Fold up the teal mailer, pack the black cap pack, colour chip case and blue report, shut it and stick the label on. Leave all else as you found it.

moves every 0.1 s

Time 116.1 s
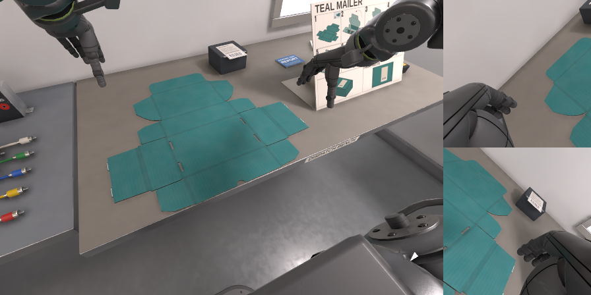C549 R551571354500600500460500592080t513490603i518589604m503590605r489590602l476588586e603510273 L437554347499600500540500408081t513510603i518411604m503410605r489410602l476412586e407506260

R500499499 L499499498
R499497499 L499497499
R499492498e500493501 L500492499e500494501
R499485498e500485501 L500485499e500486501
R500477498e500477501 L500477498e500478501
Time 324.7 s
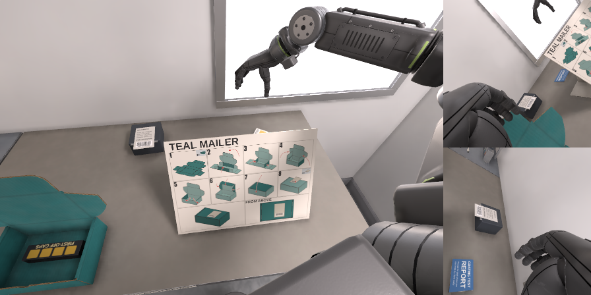C549 R518585377497600501412497548073t512496605i518582605m503582605r489583603l477582589e593542314 L397582276510597524465526410062t513498605i518424605m503423605r489423602l477422591e383552171

B532444504
B530448504
B527453503
B523459503
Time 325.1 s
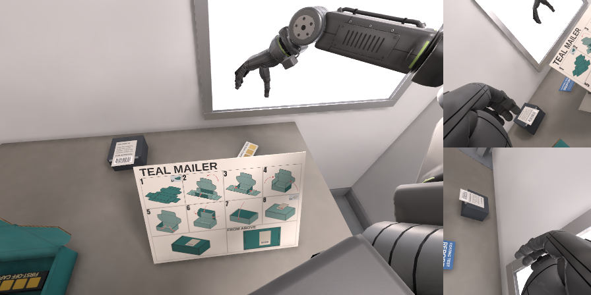C549 R518585377497600501412497548073t512496605i518582605m503582605r489583603l477582589e593542314 L397582276510597524465526410062t513498605i518424605m503423605r489423602l477422591e383552170

B519466503
B515473502
B511480501
B506489501
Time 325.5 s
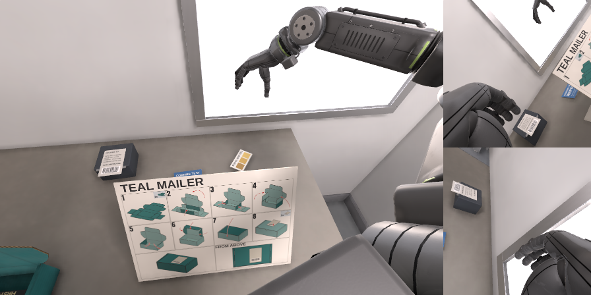C549 R518585376497600501412497548073t512496605i518582605m503582605r489583603l477582589e592542313 L397582275510597524465526410062t513498605i518424605m503423605r489423602l477422591e382552169

hold
hold
hold
hold
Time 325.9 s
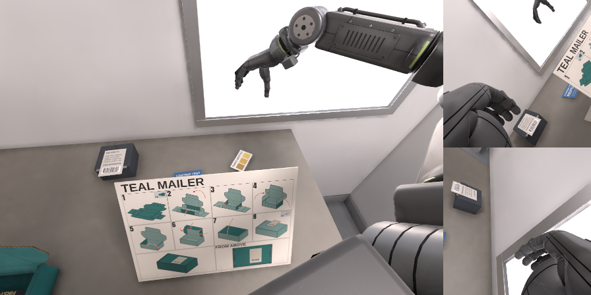C549 R518584377498600501412497548073t512496605i518582605m503582605r489583603l477582589e594542315 L398582276510596524465526410062t513498605i518424605m503423605r489423602l477422591e384552171

hold
hold
hold
hold
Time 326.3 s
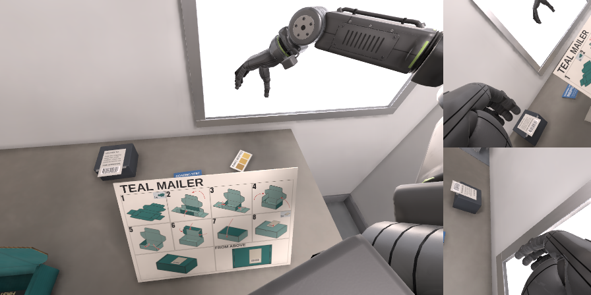C549 R518585377497600501412497548073t512496605i518582605m503582605r489583603l477582589e593542314 L397582276510597524465526410062t513498605i518424605m503423605r489423602l477422591e383552171

hold
R500520498
R499542498
R500559498
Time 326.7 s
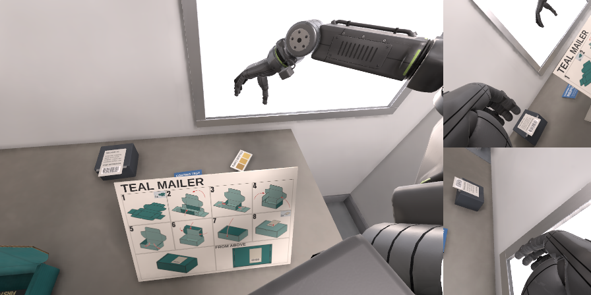C549 R518593377498600501412497548073t512496605i518582605m503582605r489583603l477582589e593544315 L397582276510596524465526410062t513498605i518424605m503423605r489423602l477422591e383552171

R500562498
R500561497e494514507
R499561496e491513509
R499561496501499500500
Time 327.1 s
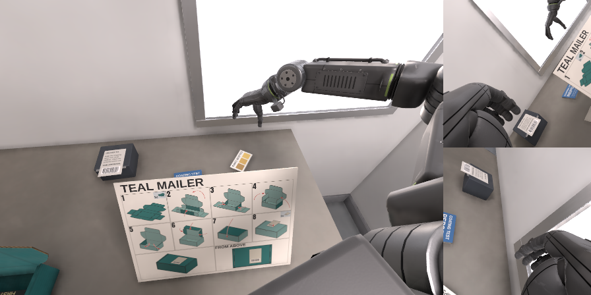C549 R517615376498600501412498548073t512496605i518582605m503582605r489583603l477582589e591549317 L397582276510597524465526410062t513498605i518424605m503423605r489423602l477422591e383552171

R499561497
R499561497
R499561497500500500500
R500559497
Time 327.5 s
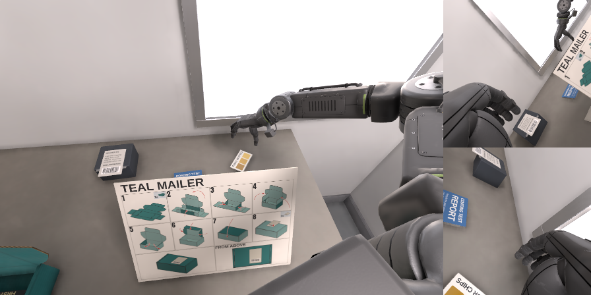C549 R517634376498600501412498547073t512496605i518582605m503582605r489583603l477582589e587556320 L397582276510597524465526410062t513498605i518424605m503423605r489423602l477422591e383552171

R500556498e482525510
R500552499
R500546499
R501531499
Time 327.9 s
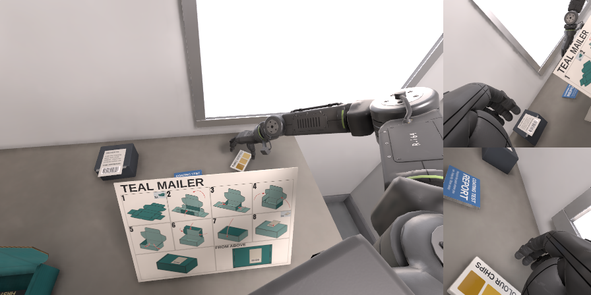C549 R517654375498600500412498547073t512496605i518582605m503582605r489583603l477582589e582566323 L397582276510597524465526410062t513498605i518424605m503423605r489423602l477422591e383552171

hold
R501503499501500500500
hold
hold
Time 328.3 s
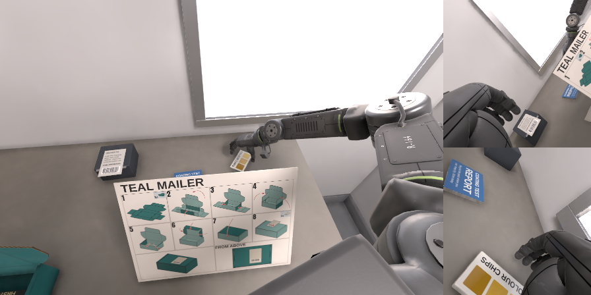C549 R517657375498600501412498547073t512496605i518582605m503582605r489583603l477582589e581568323 L397582276510597524465526410062t513498605i518424605m503423605r489423602l477422591e383552171

R500509499
R501519499500501500500
R501524499
R501520499
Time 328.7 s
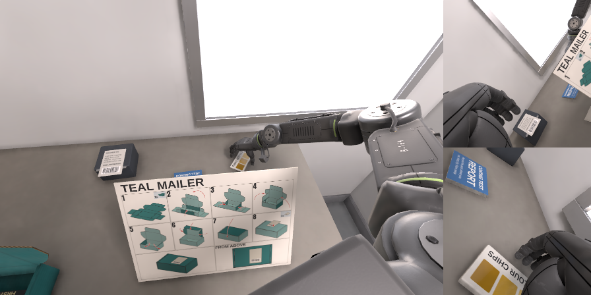C549 R517663375498600501412498547073t512496605i518582605m503582605r489583603l477582589e579572323 L397582276510597524465526410062t513498605i518424605m503423605r489423602l477422591e383552171

R501511499
hold
R501500499
Rt500503500i499498500m500498500r500499500l499499501
Rt500504501m500499500r500497500
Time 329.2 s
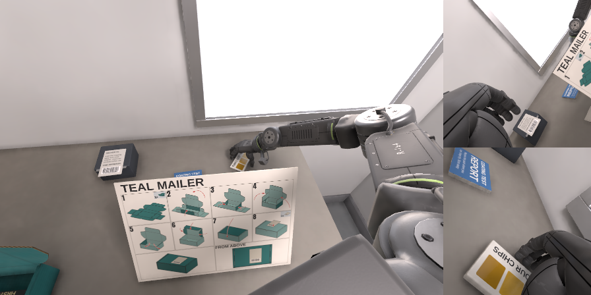C549 R517665375498600501412498548072t512496605i518582605m503582605r489583603l477582589e578575323 L397582276510597524465526410062t513498605i518424605m503423605r489423602l477422591e383552171

Rt501510501i499495501m500498500
R500499500t501518501i500492501m500496500
R500500500t501521500i500490501m500495500
Rt501518500i500492500m500495500
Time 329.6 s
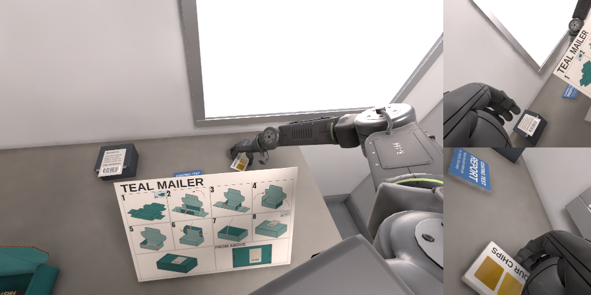C549 R517664375498600501412498548053t513509606i517573606m503577605r489580603l476580590e578574323 L397582276510596524465526410062t513498605i518424605m503423605r489423602l477422591e383552171

Rt500491499i500506499m500501500
Rt500488499i500507499m500503500
Rt500489498i500505499m500501500r500497500l500498501
Rt500492498i500500499
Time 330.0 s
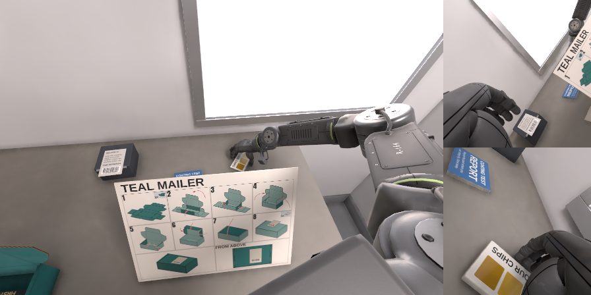C549 R517665375498600501412498548066t513500604i517579605m503578605r489579603l476580590e578575323 L397582276510597524465526410062t513498605i518424605m503423605r489423602l477422591e383552171

Ri500498500
Rm500499500
Rt500502500i500499500
Rt500504501
Rm500499500
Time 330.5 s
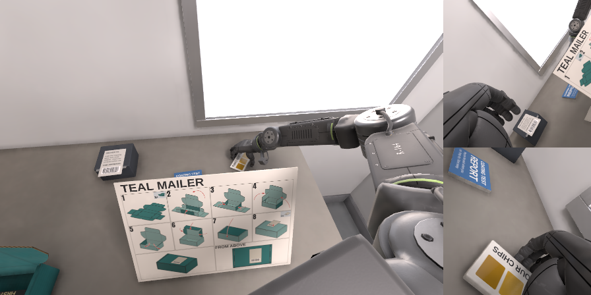C549 R517665375498600501412498548066t513499604i517577605m503578605r489577603l477579590e578575323 L397582276510597524465526410062t513498605i518424605m503423605r489423602l477422591e383552171

Rt500504501i500499500r500497500l500498501
Rt500511501i500495501m500498500
Rt500519500i500491500m500496499
Rt501523499i500490500m500495499
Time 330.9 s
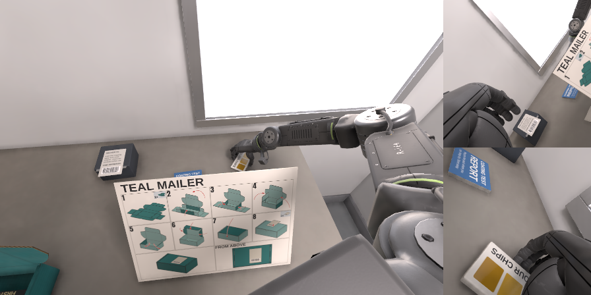C549 R517665375498600501412498548056t513504605i517572606m503575605r489575603l477577591e578575323 L397582276510596524465526410062t513498605i518424605m503423605r489423602l477422591e383552171

R500500499t501521498i500491499m500494499
Rt501510499i500494499m500496500r500492500l500492501
Rt500504500i500496500m500497501
Rt500503500m500498501r500500499l500494500
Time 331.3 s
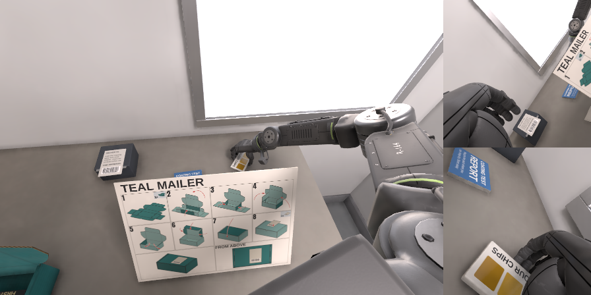C549 R517664375498600501412498548051t513508605i517572605m503572605r489572603l477569592e578574323 L397582276510597524465526410062t513498605i518424605m503423605r489423602l477422591e383552171

Rt500509499i500493500m500497500r500501499
Rt500517498i500489499m500496499r501500499
Rt501520497i500488499m500495499r500498500
Rt501521497i500487499m500494499r500497500l500499500
Rl500498500
Rr500497500
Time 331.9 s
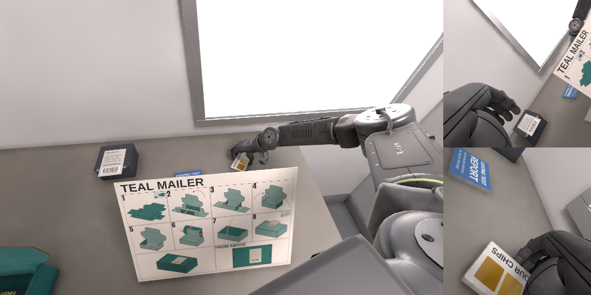C549 R517665375498600501412498548050t513509604i518571605m503572605r489572602l477567592e578575323 L397582276510597524465526410062t513498605i518424605m503423605r489423602l477422591e383552171

Rm500494499
hold
R500499499
R500497499
R500494499
R501490500
